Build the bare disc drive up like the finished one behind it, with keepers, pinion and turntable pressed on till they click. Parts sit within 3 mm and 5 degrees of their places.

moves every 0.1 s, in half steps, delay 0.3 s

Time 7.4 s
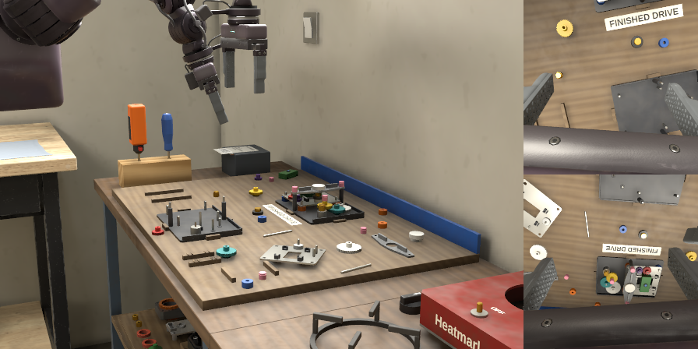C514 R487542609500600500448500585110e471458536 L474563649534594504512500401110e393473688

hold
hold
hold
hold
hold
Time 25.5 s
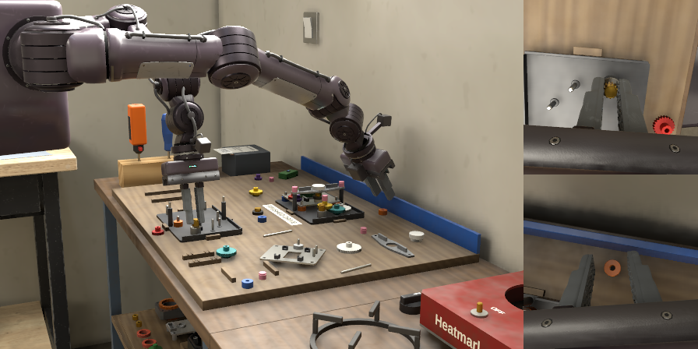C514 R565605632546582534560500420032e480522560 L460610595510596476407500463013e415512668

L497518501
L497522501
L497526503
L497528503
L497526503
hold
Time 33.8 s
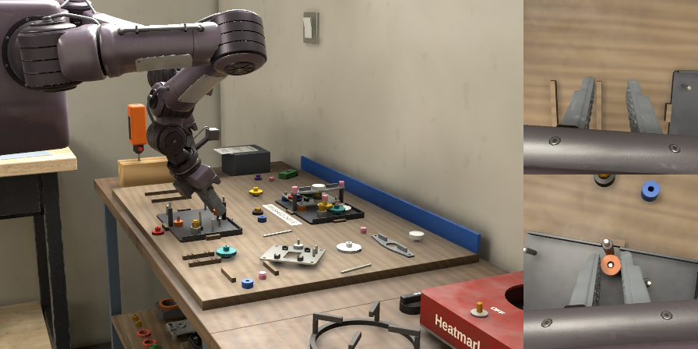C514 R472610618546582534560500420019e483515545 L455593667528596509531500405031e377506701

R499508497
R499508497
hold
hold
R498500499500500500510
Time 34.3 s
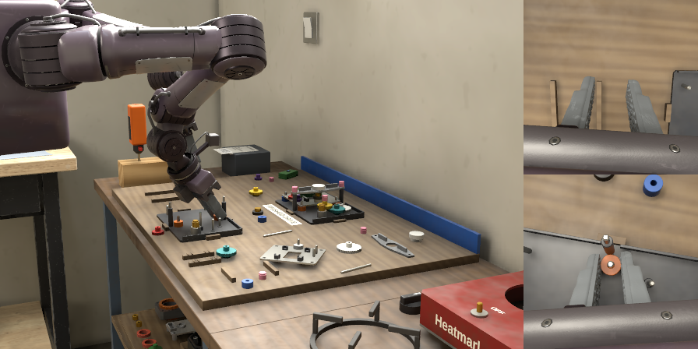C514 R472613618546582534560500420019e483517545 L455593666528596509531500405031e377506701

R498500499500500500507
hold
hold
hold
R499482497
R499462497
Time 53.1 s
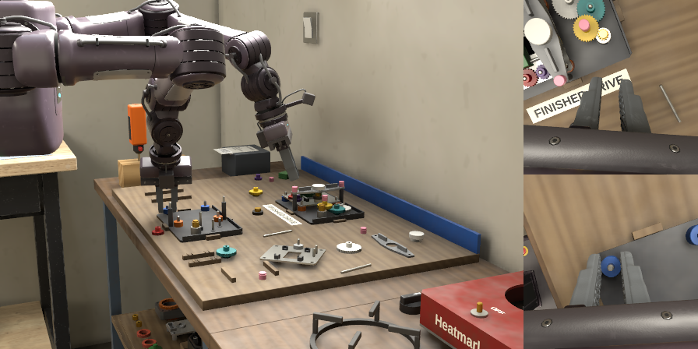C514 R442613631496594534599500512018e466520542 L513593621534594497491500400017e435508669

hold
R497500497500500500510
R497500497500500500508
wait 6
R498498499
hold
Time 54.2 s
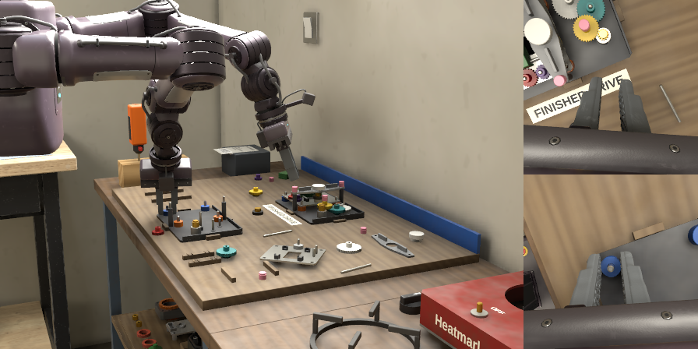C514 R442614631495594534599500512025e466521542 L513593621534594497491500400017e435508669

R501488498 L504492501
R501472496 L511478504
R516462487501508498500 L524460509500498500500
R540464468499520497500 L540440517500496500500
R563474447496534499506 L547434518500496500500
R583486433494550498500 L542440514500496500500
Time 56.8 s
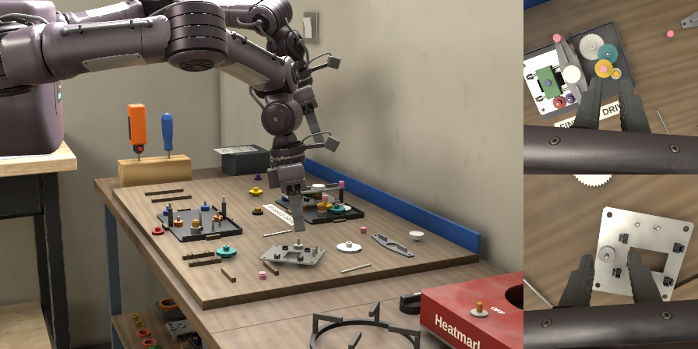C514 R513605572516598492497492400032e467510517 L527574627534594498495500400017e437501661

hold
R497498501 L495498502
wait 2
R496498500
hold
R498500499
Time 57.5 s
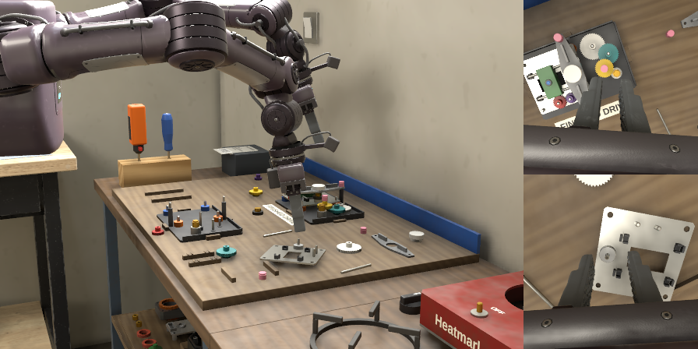C514 R513605572516598492497492400032e467510517 L527574627534594498495500400017e437501662

R498514499
R497528501497500501500
R497534501 L498500499
R497536501500500500468
R498526499
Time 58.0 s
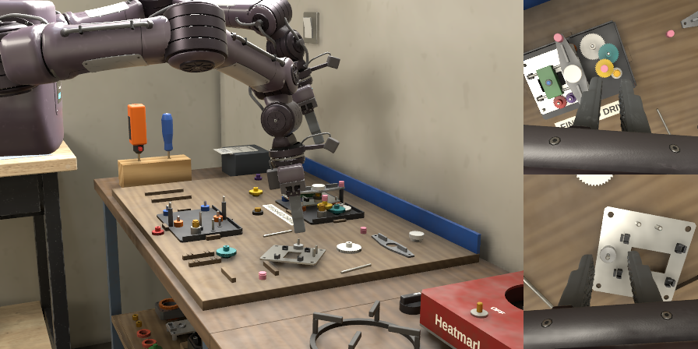C514 R513608572516598492497492400032e468512519 L527574627534594498495500400017e437501662

R498514499
R498506499
hold
hold
R493488502500504500500 L492500514500498500500
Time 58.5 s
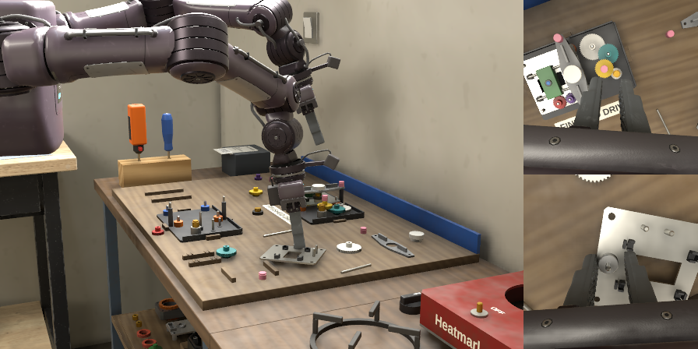C514 R513614572516598491497491400019e468515520 L527574627534594498495500400017e437501661

R484470509500514500500 L486500531500496500500
R461456530502542501500e499478525 L479498545500492500500
R432458551503568499500e497460554 L473496548500490500500
R421464558501584498500e490446571 L479496539498492499500
R424468555501596498500e486454576 L486498525500494500500
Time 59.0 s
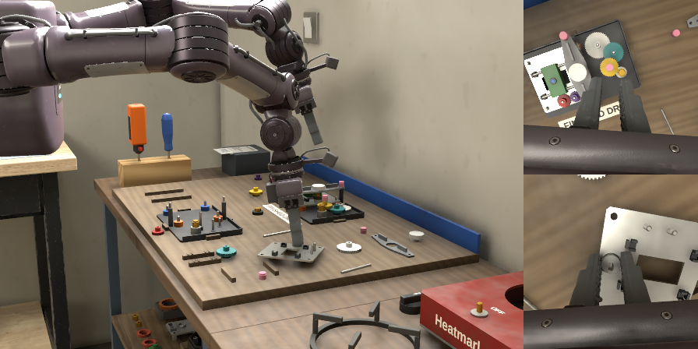C514 R511610574514598490488492401019e468513522 L526574632534594499498500400017e435501666

R430472550501600498500e485468569 L494500511
R434476546501600498500e484476558
R434476546501600496500e484478549
R433474547501602496500e483478545
R432472549501602498500e483480540
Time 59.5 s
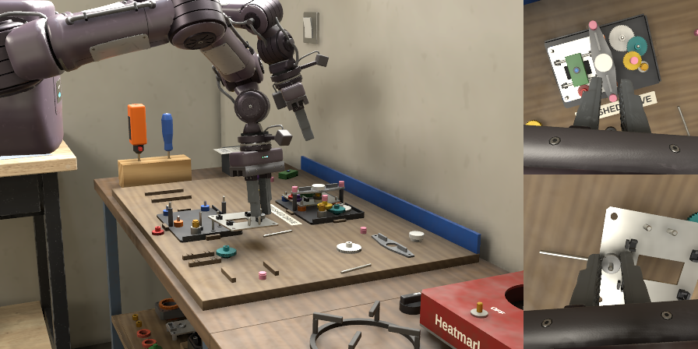C514 R493602588506598484422495437019e465502536 L523574640534594501503500400017e432500671

R432472551499600497500e482482536
R426476555497598497500e485490535
R423484557499594497500e491504531
R434512550498580499500e500528523
R450542537498560499500
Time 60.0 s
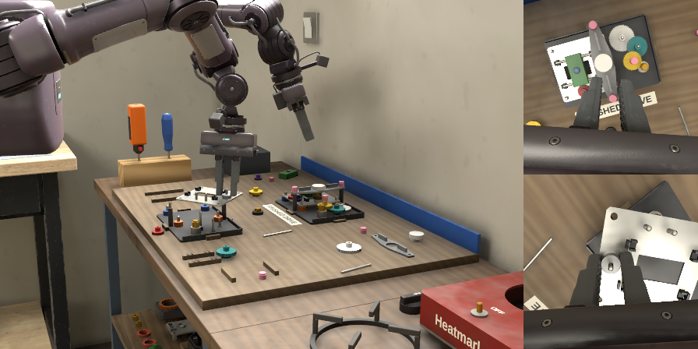C514 R473595604492599485407499537019e460495549 L523574639534594501503500400017e432500671

R473548520500532500500
R490538505
R497522497
R497512497
R499506497
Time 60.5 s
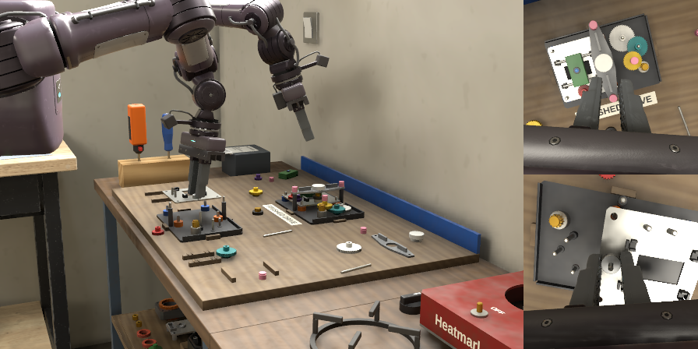C514 R460602615486598489441500580019e460504554 L523574639534594501503500400017e432500671

hold
hold
hold
hold
hold
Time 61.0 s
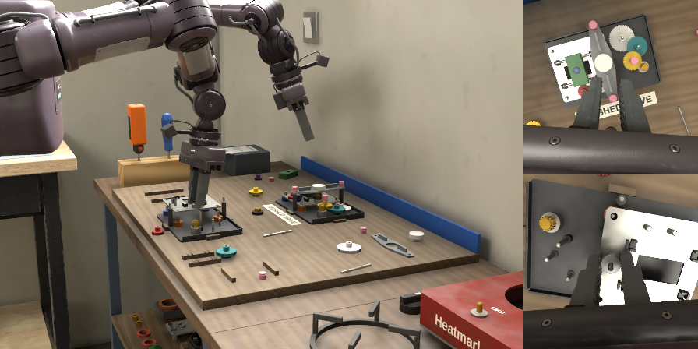C514 R459605614486598489440500580019e461505554 L523574639534594501503500400017e432500671

R500498496 L498498495
hold
R498498495
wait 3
R499500497
R499504497
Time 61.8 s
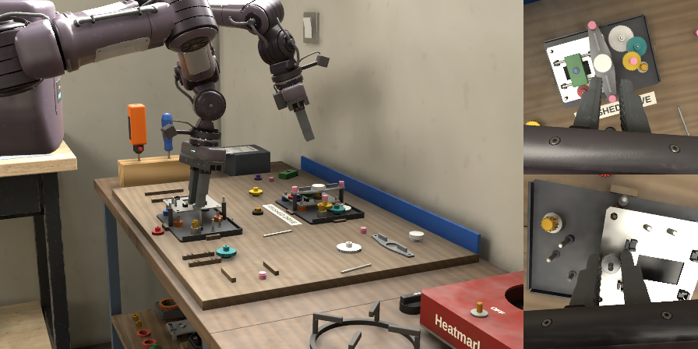C514 R460605614486598489440500580019e461505553 L523574639534594501503500400017e432500670

R498508499
R498508499
R499508497
R500508496
R497508497
R497508497
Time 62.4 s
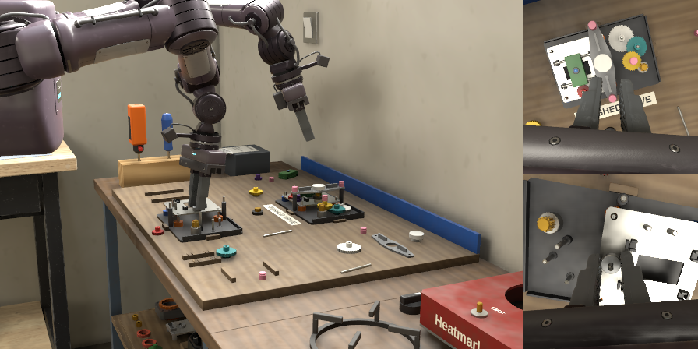C514 R460607614486598489440500580019e461507554 L523574639534594501503500400017e432500670

R499510497
R499508497
R497504497
hold
hold
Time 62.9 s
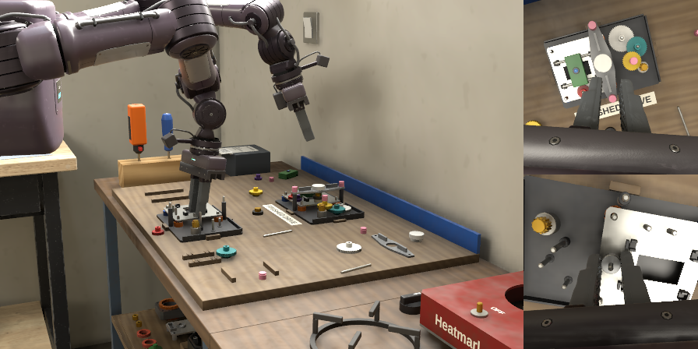C514 R460610614486598489440500580019e461509555 L523574639534594501503500400017e432500670

R497500497500500500510
R497500497500500500507
hold
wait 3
R499488497
R502468494500498500500
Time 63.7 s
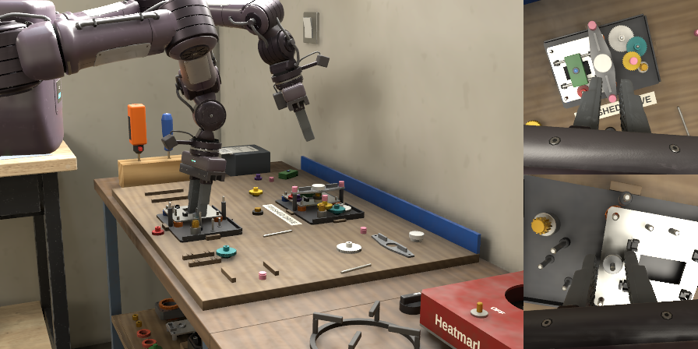C514 R460610614486598490440500580026e461509554 L523574639534594501503500400017e432500670

R519460479500486500500
R544468457500466500500e497460486
R566482437497442501491
R585494423495420502500
R590500421495408502500
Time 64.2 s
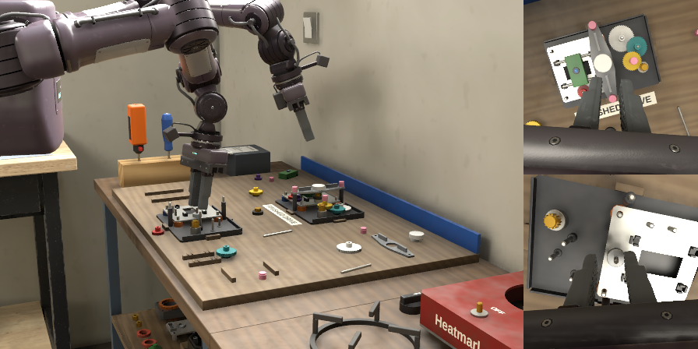C514 R463604611487598488434500575026e461502551 L523574639534594501503500400017e432500670

R587502424495404502500e499480487
R581502428494402500500e509498476
R579502433494400498500e517512460
R575504436494400498500e519514443
R575502438494400498500e521520433
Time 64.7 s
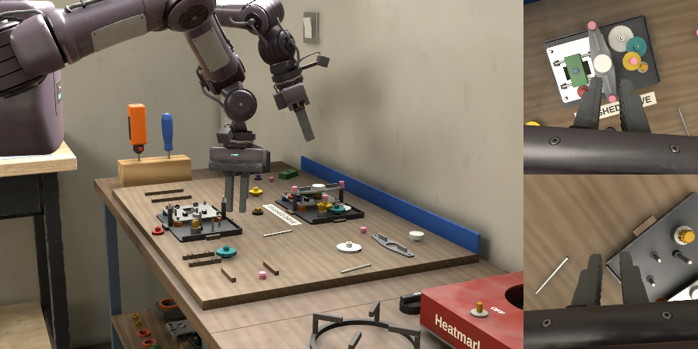C514 R486604591499598478400500504017e461495546 L523574639534594501503500400017e432500670

R574502440495400496500e516512425 L493504489
R573502442498402495500e512516411 L488516476500496500500
R576500441498402495500e505512408 L476532455499488502500
R577502437498400493500e495498417 L469550430499478504500
R580502436498402493500e489492427 L462566415500470506500
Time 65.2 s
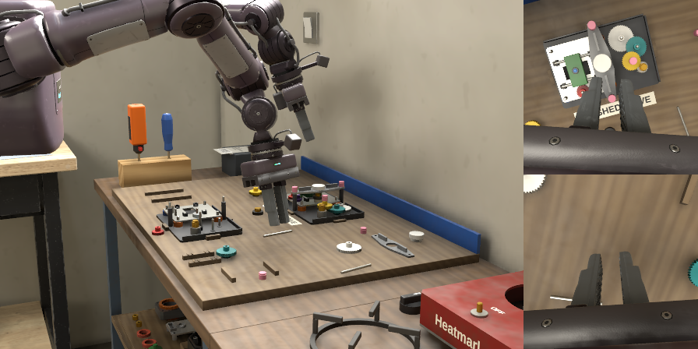C514 R508605574522596484440500420017e465499525 L522575638534594501504500400017e433501670

R585502434500404494500e488498440 L457568409500466506500
R579502438502416494500e492510452 L457568411498466506500
R567500446502436494500e499528463 L458568414498466506500
R550498459501456496500e503536475 L461562423498470506500
R529498475501474498500e504530489 L466550436497478503500
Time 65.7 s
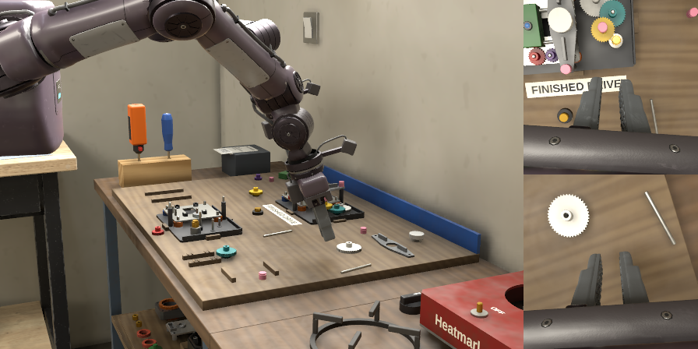C514 R531606556531595509526500404017e463498506 L513591617529595508529500404017e440510657

R513498488499488497500 L475536454497486501500
L483522472499492502500
R497498503500498500500 L490510488500496500500
L493504495
hold
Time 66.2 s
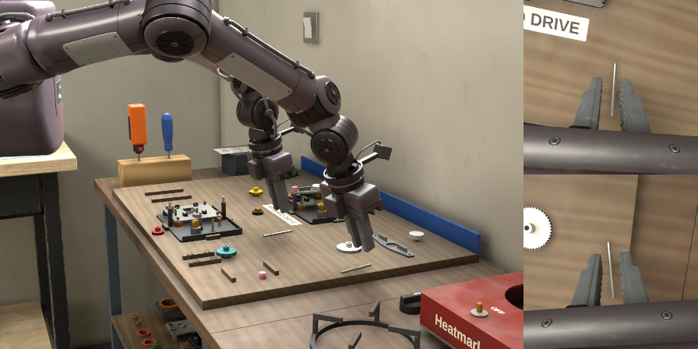C514 R541606547529594519554500416017e463503501 L505606598523597512549500413017e444518644

hold
hold
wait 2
R496498505 L498496506
hold
R496498505 L499498504
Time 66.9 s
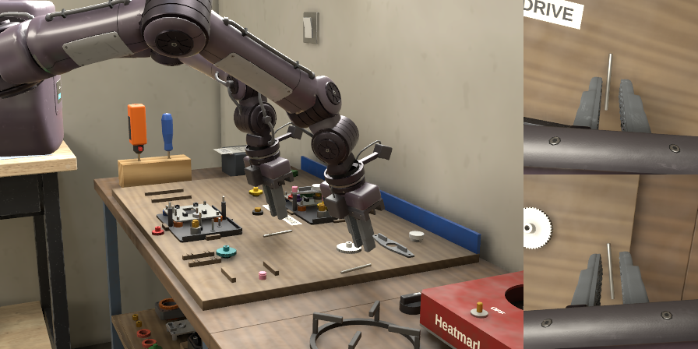C514 R541606548529594519554500416017e463503501 L504607597523597513550500413017e444519643

hold
hold
L496502500
L496512500500502500500
L497526501
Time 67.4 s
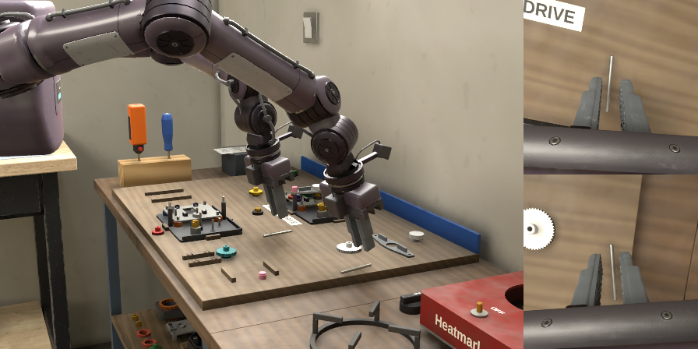C514 R541606548529594519554500416017e463503501 L504606598523597513550500413017e444518644

L497534501500502500500
L497536501500502500484
L497526501500502500500
L497514501
L497506501
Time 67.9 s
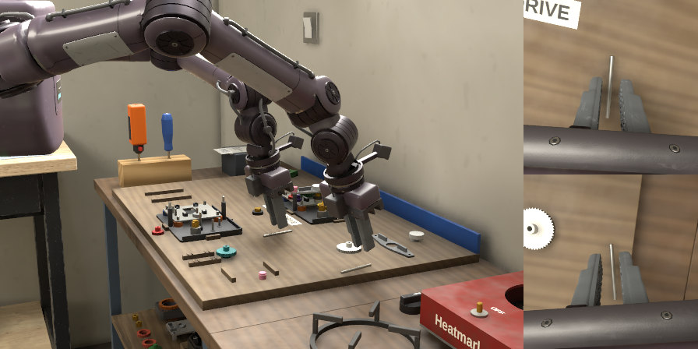C514 R541606548529594519554500416017e463503501 L504614598523597513548500412017e444522643

hold
hold
hold
hold
hold
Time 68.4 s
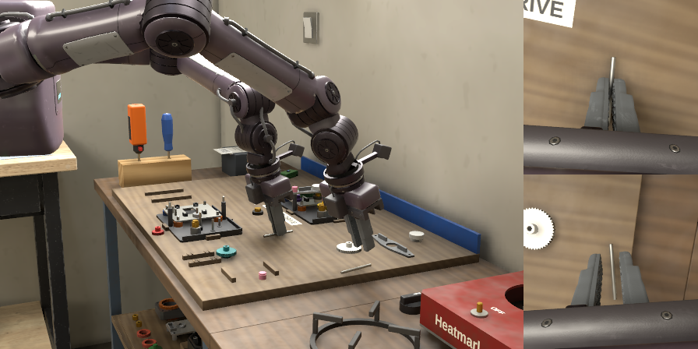C514 R541606548529594519554500416017e463503501 L504616597523597512548500412004e444524642

L494480504
L488460508500506500500
L471448519500526500500
L453448534500546500500e483456579
L441458542500560500500e470458596
L437472542499566502500e462468595
L440480539499568502500
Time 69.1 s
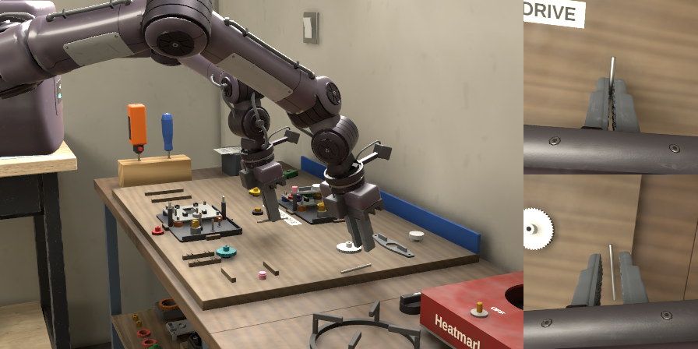C514 R541606548529594519554500416017e463503501 L499606601525596508530500405004e442516654

L444480536500568500500
L444480535500568500500
L444480535499568502500
L444480536499568502500
L443480538500568500500
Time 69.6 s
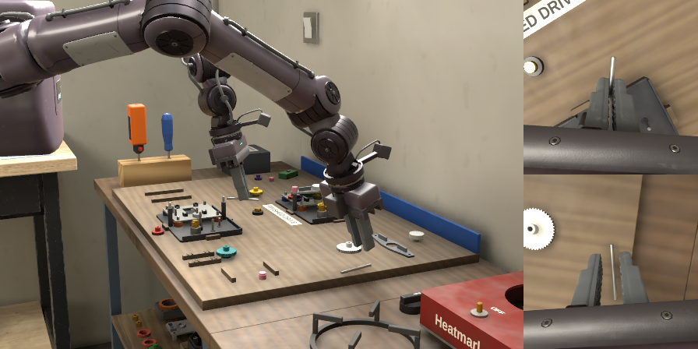C514 R541606548529594519554500416017e463503501 L483600612525596491466500406004e429509678

L437484542500566500500e440484552
L434496544500564500500
L444522536500554500500
L458546527500540500500
L477548515500522500500
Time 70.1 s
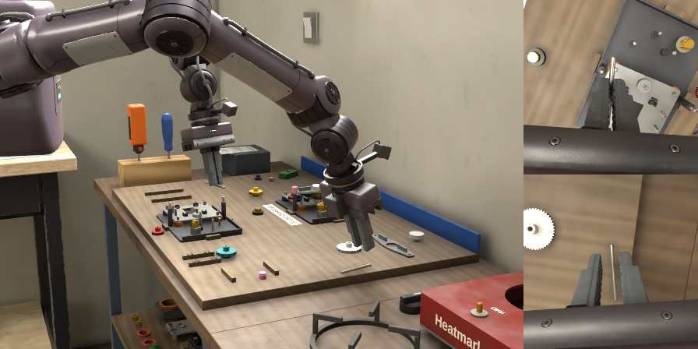C514 R541606549529594519554500416017e463503501 L466596623515596478416500445004e413505694

L492536505
L496522500
L498510499
R496496499 L498506499
hold
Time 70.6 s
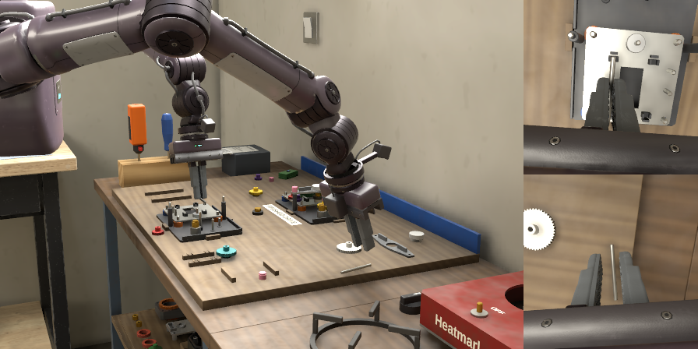C514 R541606549529594519554500416017e463503501 L461606627510596475407500462004e409510697

hold
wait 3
L499500497
hold
hold
hold
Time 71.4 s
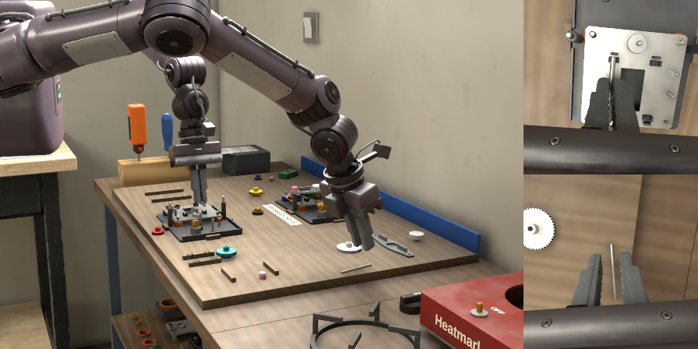C514 R541606549529594519554500416017e463503501 L461607627510596476408500462004e410511697

L496500499
L496502499500502500500
L496504499
L496506499
L497508501
L497506501
L498506499
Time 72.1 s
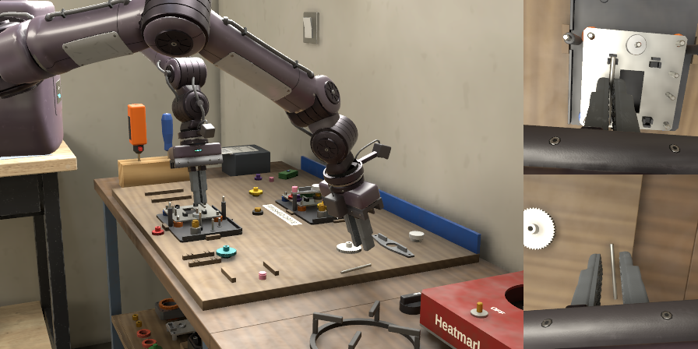C514 R541606549529594519554500416017e463503501 L461608626510596476407500463004e411511696

L498506499
L497506501
hold
L498500499
hold
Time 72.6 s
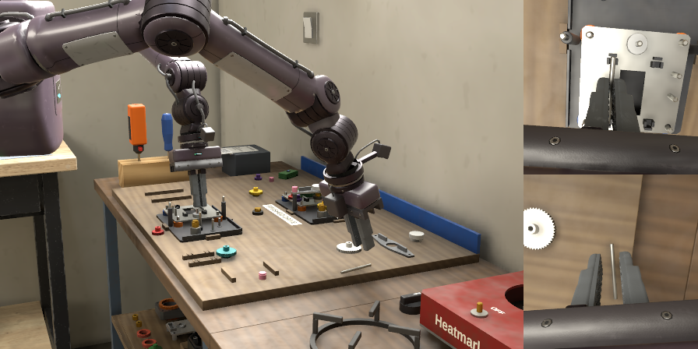C514 R541606549529594519554500416017e463503501 L460610627510596475407500463004e411512696

hold
R498512499500502500500e508520507 L498500499500500500510
R498528499e509538504 L498498499500500500509
R499536497e509544504
R496534499499500502483e507538505
